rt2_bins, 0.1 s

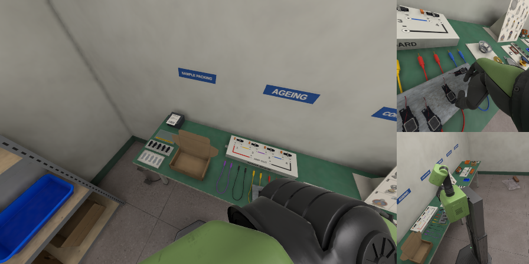R 68 -539 26, 15 10 -98, -15 -98 -12, 15, tips 17 26 107, 17 68 108, 7 44 74, -10 40 66. Base. Camera 119 -34 857, 57 -28 -77, -44 -90 0

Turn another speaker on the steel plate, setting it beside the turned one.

0 129 131 128 125 128 117 214 128 128 128 128 128 128 128 128 128 128 128 128 128 128 128
